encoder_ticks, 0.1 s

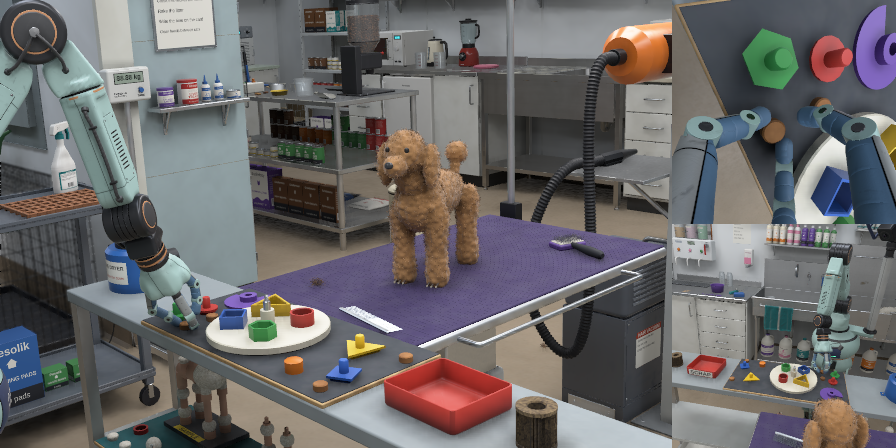R joints 4 22 136 119 19 -93, 415 45 30, 40 26 -88, 84 -48 24, 29, tips 0 -23 146, 19 11 147, -19 11 147. Torso joints 285. Base. Camera 40 -1560 597, 39 89 -24, 91 -41 -5
2088,2304,3599,3397,2269,989,29,0,-23,146,19,11,147,-19,11,147,285,0,0,2048

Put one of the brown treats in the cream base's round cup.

2088,2304,3599,3401,2269,986,20,0,-18,144,13,7,144,-13,7,144,285,0,0,2048
